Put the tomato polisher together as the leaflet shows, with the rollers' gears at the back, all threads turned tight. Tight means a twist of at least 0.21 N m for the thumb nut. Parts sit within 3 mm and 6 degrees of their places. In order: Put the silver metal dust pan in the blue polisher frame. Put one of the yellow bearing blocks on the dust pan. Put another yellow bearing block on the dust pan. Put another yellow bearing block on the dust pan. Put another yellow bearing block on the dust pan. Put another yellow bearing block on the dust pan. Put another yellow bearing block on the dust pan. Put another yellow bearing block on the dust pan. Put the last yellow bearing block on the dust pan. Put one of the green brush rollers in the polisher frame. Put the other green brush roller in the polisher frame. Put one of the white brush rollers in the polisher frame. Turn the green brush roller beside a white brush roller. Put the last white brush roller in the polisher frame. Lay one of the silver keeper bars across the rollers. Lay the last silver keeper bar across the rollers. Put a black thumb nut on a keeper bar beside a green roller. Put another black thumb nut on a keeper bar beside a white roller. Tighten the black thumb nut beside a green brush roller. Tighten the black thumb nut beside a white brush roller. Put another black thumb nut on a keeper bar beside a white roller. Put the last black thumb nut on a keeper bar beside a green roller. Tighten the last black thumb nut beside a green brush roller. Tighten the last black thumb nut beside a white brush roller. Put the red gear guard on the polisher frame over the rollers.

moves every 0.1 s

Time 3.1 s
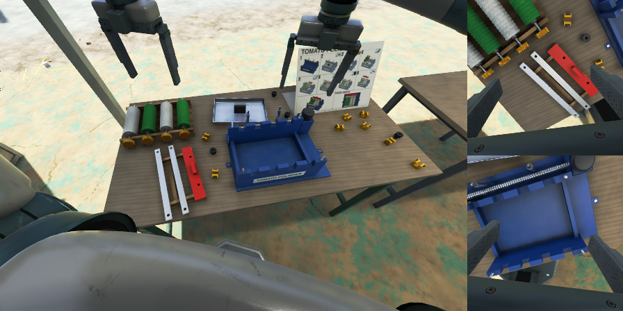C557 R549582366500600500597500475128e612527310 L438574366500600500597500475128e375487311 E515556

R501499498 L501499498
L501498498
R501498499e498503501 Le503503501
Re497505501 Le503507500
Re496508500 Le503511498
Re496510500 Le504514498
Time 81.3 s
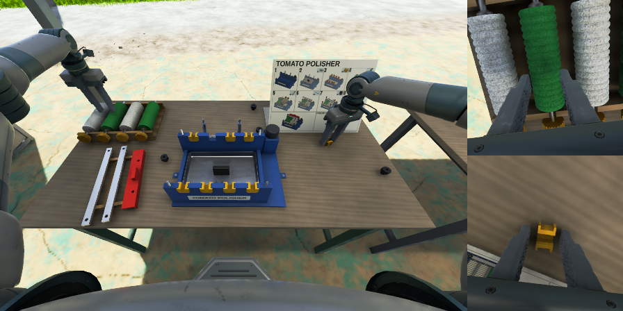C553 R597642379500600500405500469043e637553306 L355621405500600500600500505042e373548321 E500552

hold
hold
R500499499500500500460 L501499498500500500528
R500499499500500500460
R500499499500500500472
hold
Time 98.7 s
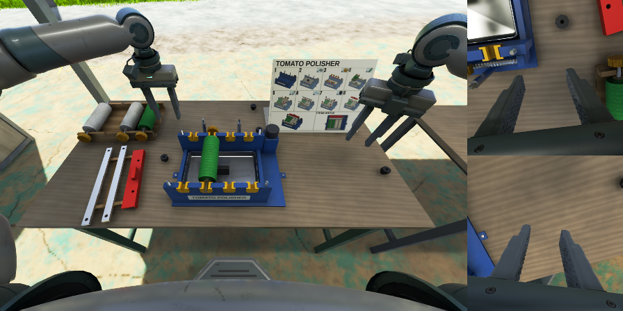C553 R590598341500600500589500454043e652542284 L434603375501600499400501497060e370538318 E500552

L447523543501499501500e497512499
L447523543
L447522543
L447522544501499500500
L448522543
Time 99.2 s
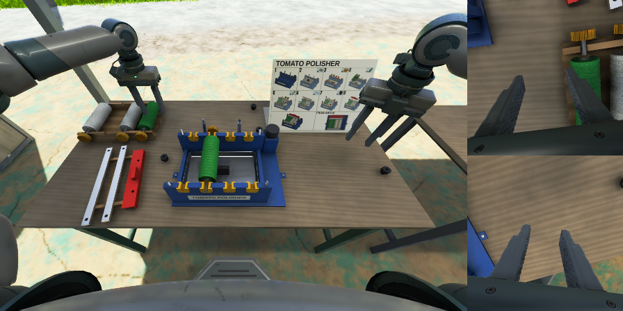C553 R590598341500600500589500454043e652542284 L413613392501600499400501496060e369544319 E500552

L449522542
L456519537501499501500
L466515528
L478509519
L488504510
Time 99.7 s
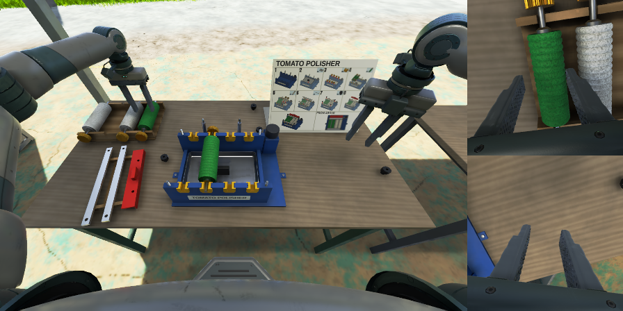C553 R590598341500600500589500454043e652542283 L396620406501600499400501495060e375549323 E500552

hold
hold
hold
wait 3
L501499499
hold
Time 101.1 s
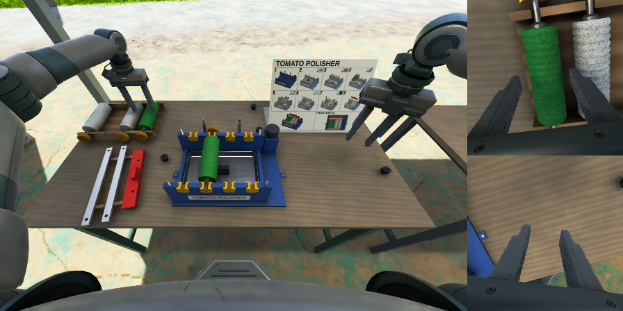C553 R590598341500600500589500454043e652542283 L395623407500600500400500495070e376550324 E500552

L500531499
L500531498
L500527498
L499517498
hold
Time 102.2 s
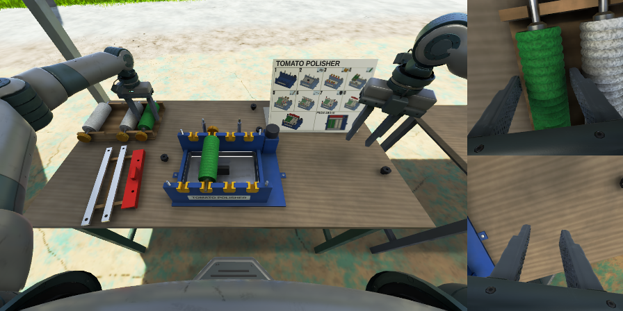C553 R590597341500600500589500454043e652542283 L395635407500600500400500495068e377556324 E500552

L500499499500500500460
L500499499500500500490
L500499499500500500490
L500499499500500500490
L500495499
L500487499
L501471498500498500500
Re499499502 L502451496500496499500e498474499
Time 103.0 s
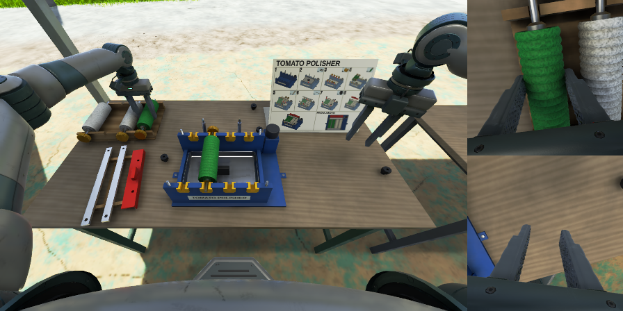C553 R590597341500600500589500454043e652542283 L395630407500600499400500494055e377555324 E500552

L508437490501489500500
L516433481501478500500
L525443472500466500500
L531458465500456500500
L535472461499451499500e487484489
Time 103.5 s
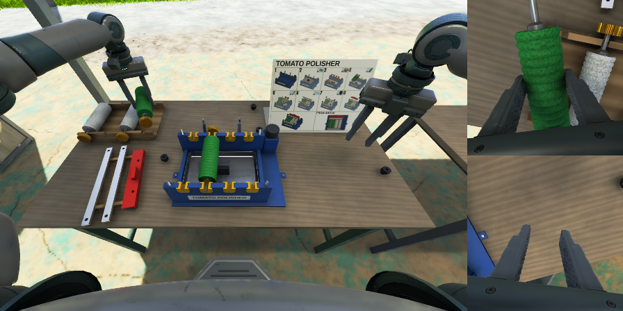C553 R590598341500600500589500454043e652542283 L403609398500600500410500456055e371543320 E500552

L536480459500448499500e487487489
L537484458499447499500e489488489
L537485457499447500500e492488491
L538485458499447500500
L538485458500447500500
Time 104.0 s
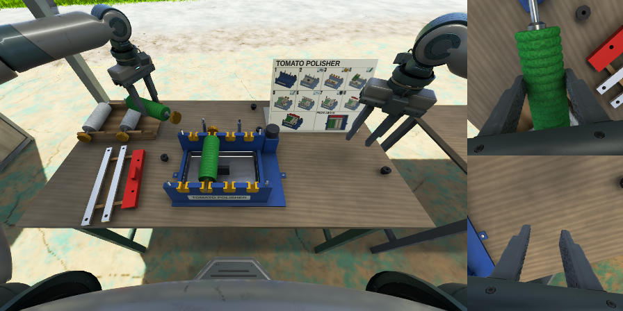C553 R590597341500600500589500454043e652542283 L418603382500600500464500407055e366537315 E500552

L538485458500447499500
L537485458500447499500e501489499
L537485458499447499500e504486501
L537485459499447499500e507485503
L538485459499447500500e509484504
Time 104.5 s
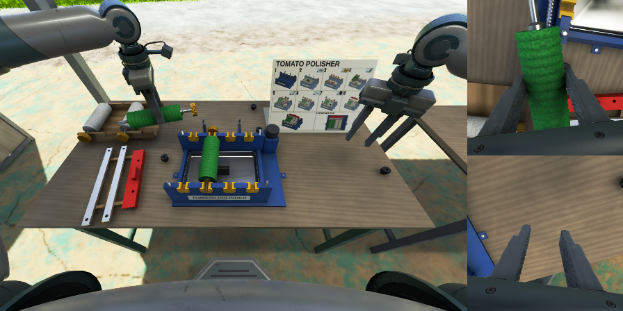C553 R590598341500600500589500454043e652542283 L433598366500600501536501407055e366532313 E500552

L538486458499447500500e511483505
L538485458500446500500e513482506
L538486458500446499500e515479506
L537488459500447499500
L536493459499448499500
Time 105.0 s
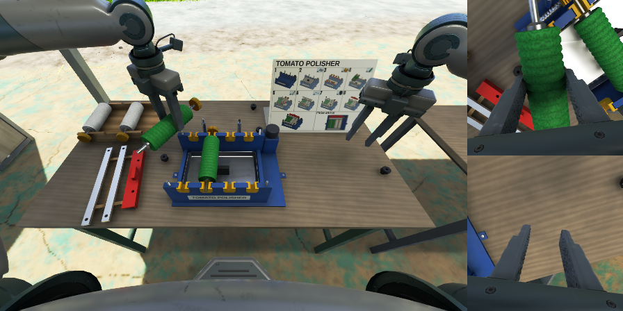C553 R590598341500600500589500454043e652542284 L449593350500600501590501457055e370524315 E500552

L533507463499453499500
L528527469499461500500
L520543477499472500500
L511548486e509521513
L504540493e504520509
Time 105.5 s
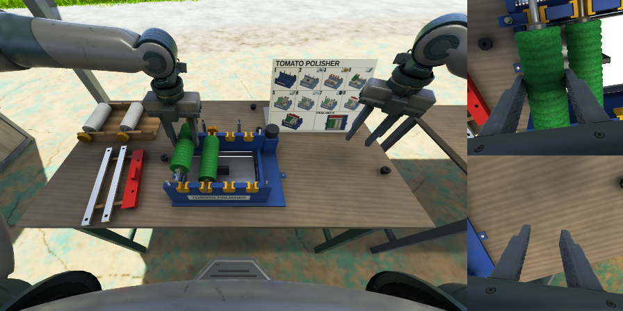C553 R590598341500600500589500454043e652542283 L458605341499600500600501500055e376525320 E500552

L501528496500497499500e501515505
L500515497
hold
hold
hold
hold
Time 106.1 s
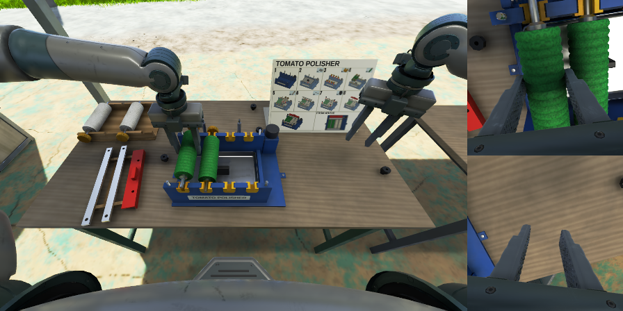C553 R590598341500600500589500454043e652542283 L458612340500600500600500501055e376529321 E500552

hold
hold
L498498499
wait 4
L500499498500501500500
L500500498
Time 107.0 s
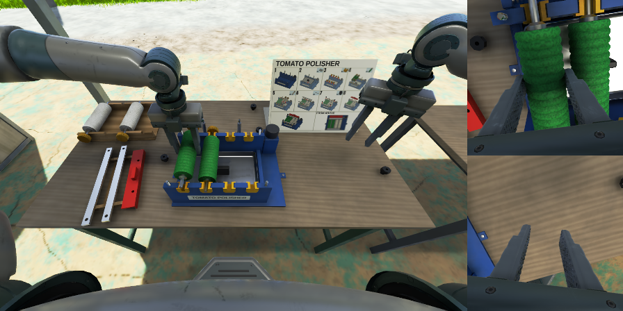C553 R590598341500600500589500454043e652542283 L458612340500600500600500501055e376529321 E500552

L500503498
L500506498
L500509499
L499511499
L499511499
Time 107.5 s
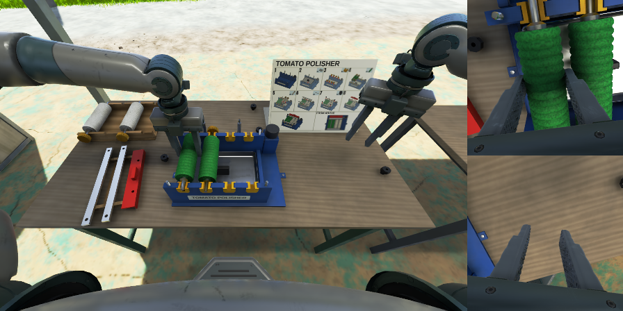C553 R590598341500600500589500454043e652542283 L458615340500600500600500500055e376532322 E500552

L499511499
L499508498
hold
hold
hold
L499501499500500500510
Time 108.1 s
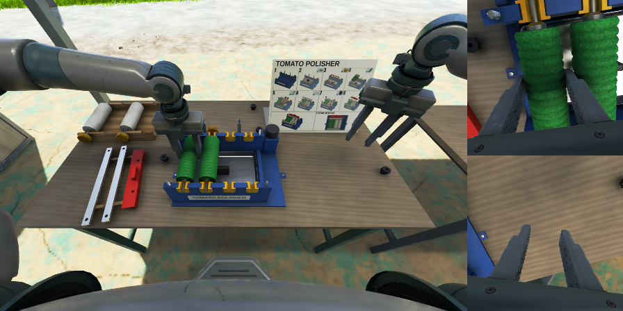C553 R590598341500600500589500454043e652542284 L458618340500600500600500501055e376534323 E500552

L499501499500500500505
L501499499
L502491499
L500480500
L494463502
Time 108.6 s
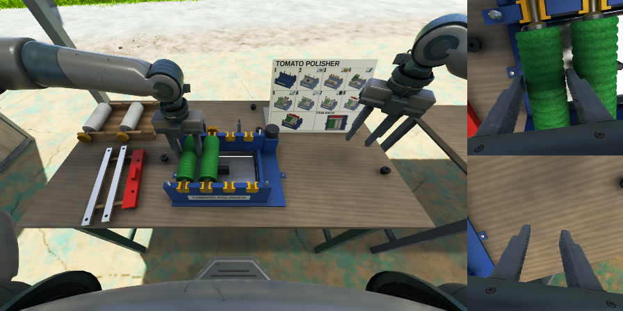C553 R590598341500600500589500454043e652542284 L458616340499600500600501500060e376533322 E500552

L487450506e489474486
L471452514502500500500e477475477
L456463522502499500500
L443481528503499500500
L436496532503499500500
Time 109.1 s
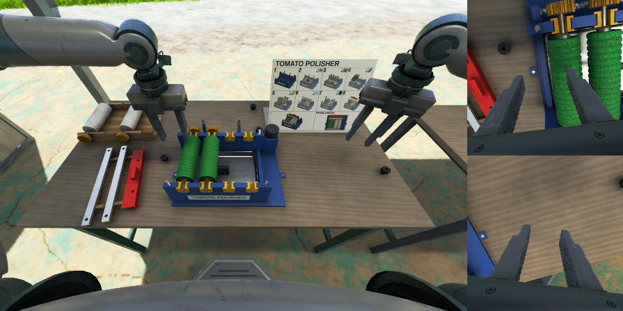C553 R590598341500600500589500454043e651542284 L446600347500600502600500501060e367525313 E500552

L434507533503499500500
L433511534503499500500
L433512534504499501500e472516474
L433512534504500501500e476514476
L434512533504500501500e480513479
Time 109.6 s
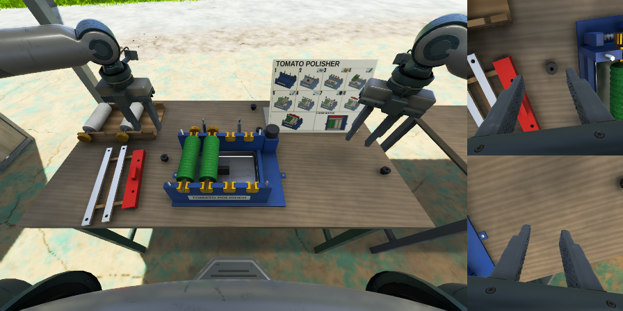C553 R590598341500600500589500454043e652542284 L419604361500600506600500502060e354532301 E500552

L434513533504499501500e483512481
L434513534504499501500
L433512534504499501500
L434511534504499501500
L434512534504499501500
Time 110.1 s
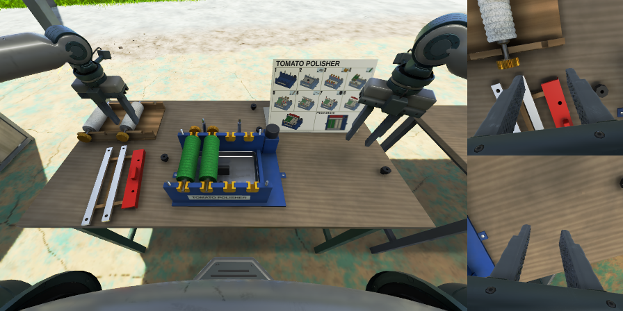C553 R590597341500600500589500454043e652542284 L393609374500599511600500503060e348537295 E500552

L434512534504499501500e498509499
L434512535504500500500e500508501
L434512534504500500500
L435512535504499501500
L435511535504499501500
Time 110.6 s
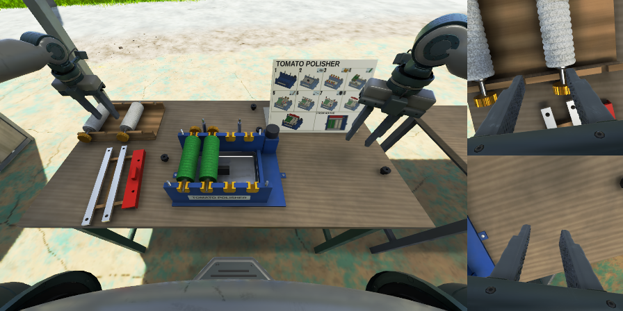C553 R590598341500600500589500454043e652542284 L366615388500599515600499504060e348541295 E500552

L436511535504499501500
L436511534505499501500
L440511533e525513531
L450509526504499501500
L464506520
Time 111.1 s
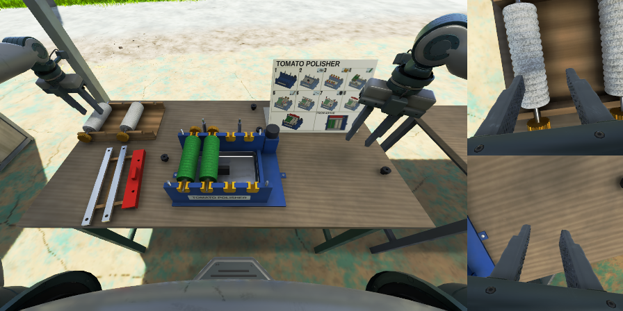C553 R590598341500600500589500454043e652542284 L340620401500598519600499505060e355547304 E500552

L480502512
hold
hold
L500499500
hold
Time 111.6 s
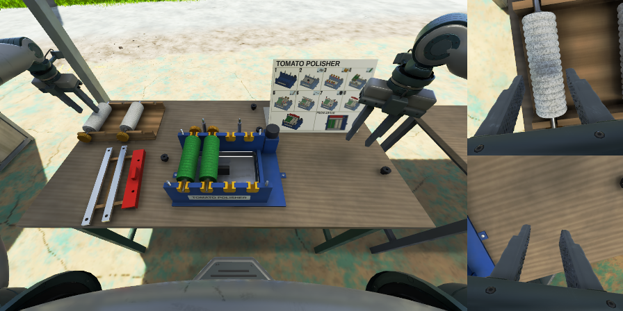C553 R590597341500600500589500454043e652542284 L335621405499598521600500505060e358548308 E500552

hold
hold
L501498499
hold
L502497499
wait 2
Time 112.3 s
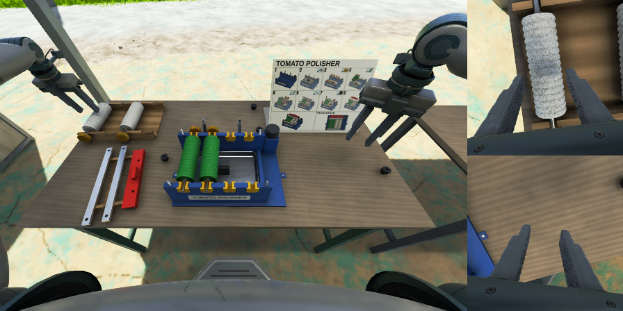C553 R590597341500600500589500454043e652542283 L335621405499598521600500505060e358548308 E500552

hold
L501506499500500500510
L501514498
L501524498
L501530498
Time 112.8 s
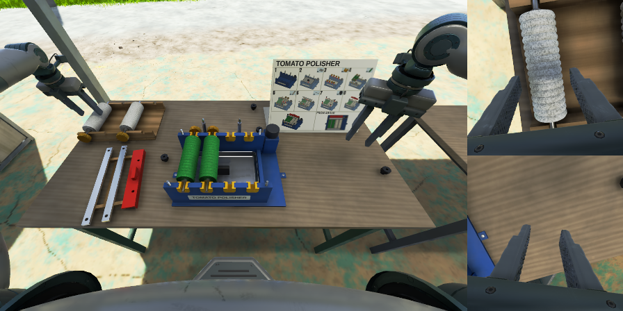C553 R590597341500600500589500454043e652542284 L335626405499598521600500505070e358550308 E500552

L501531498
L501526498
L500517498
hold
hold
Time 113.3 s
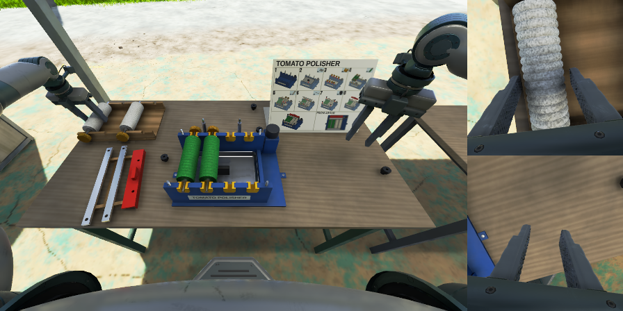C553 R590597341500600500589500454043e652542283 L335634404499598521600500505070e359555309 E500552

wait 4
L500499498
hold
hold
L501499499500500500460
L501499499500500500460
L501499499501500500460
L501499499501500500490
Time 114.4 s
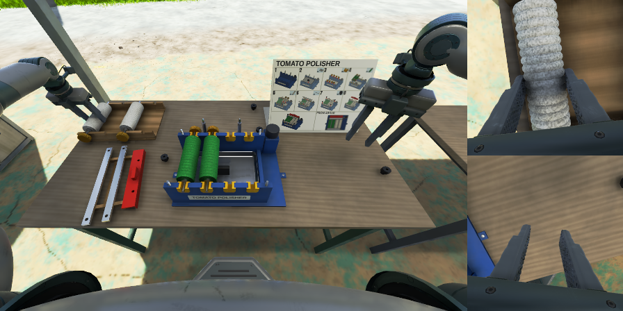C553 R590597341500600500589500454043e652542283 L335635404499598521600500505055e359555309 E500552

L501499499501500500490
L501499499501500500490
L501495499
L501487499
L502471498500501500500e499484499
Re499497502 L505451497500503501500e498474497
L516437492499509502500e493468492
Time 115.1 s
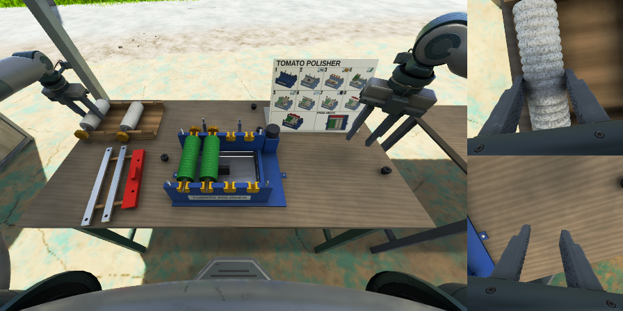C553 R590597341500600500589500454043e652541283 L336628404499598521600500504055e358551307 E500552

L531433486498517503500e489466485
L548442478497527505500e486469482
L562456473495535506500e489475484
L571469469494541506500e492481487
L577477467494544506500e496485493
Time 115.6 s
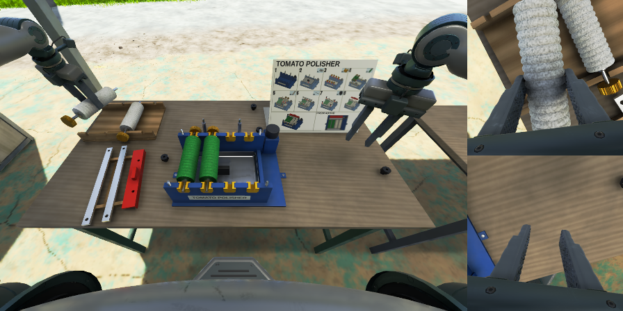C553 R590598341500600500589500454043e652541283 L354608397499599516594507468055e352540300 E500552

L579481466494545505500e500487498
L580482465493545505500e504489502
L579482465493545504500e508488507
L580482465493546503500e512488512
L580482466493546502500e515488515
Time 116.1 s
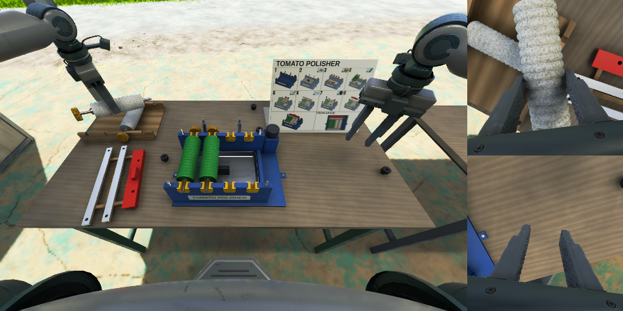C553 R590598341500600500589500454043e652541283 L386601384499600508557507418055e353534300 E500552

L580483465494546502500e519489520
L579482466494546501500e522488522
L579483465494546500500e526488525
L579483465493546499500e530489528
L580483465493546498500e534489530
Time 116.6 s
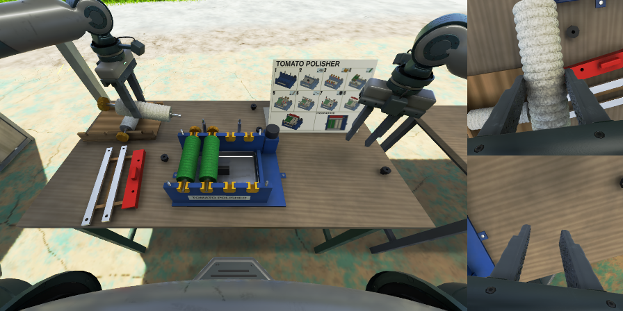C553 R590598341500600500589500454043e652541283 L417595371499600500496500400055e360529308 E500552

L580484465493547498500e539489532
L580486465493547497500e542492533
L580488465494546496500e545495533
L580491465494546495500e549498534
L580493465493546494500e553500534
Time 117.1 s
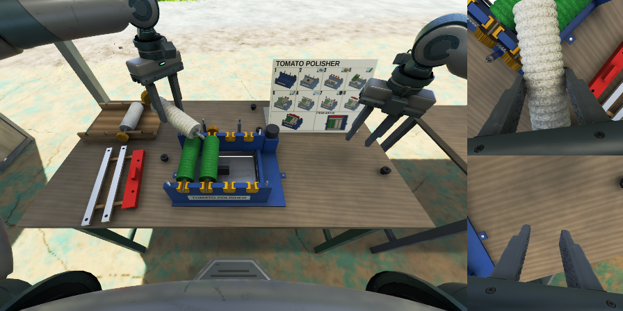C553 R590598341500600500589500454043e652541283 L449590358500600491436493423055e376525320 E500552

L580495465493546494500e556502533
L579499466493546493500e559507532
L578505466494545492500e561512530
L571518468494541492500e557521527
L559537473495534493500e548532523
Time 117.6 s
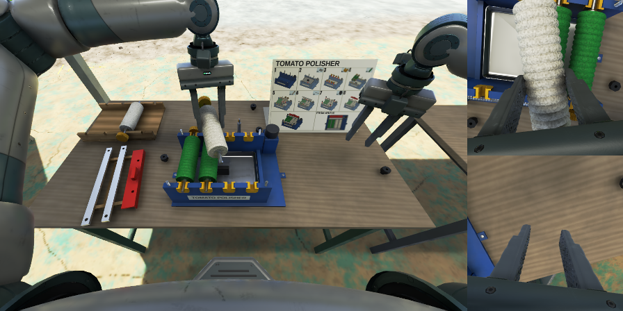C553 R590598341500600500589500454043e651541283 L481591345499598482403495477055e399528333 E500552

L542549481496524494500e536539518
L523552488498514496500e520536511
L510543494
L502529497
L500515498
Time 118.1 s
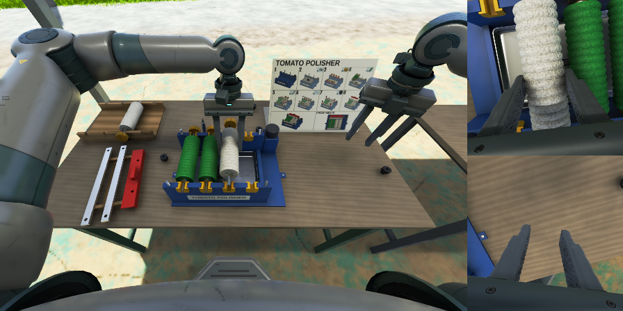C553 R589597341500600500589500454043e651541283 L492609340500598479400500499055e408540338 E500552

L499506499
hold
L499499499
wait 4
L498498499
L498498499499500500500
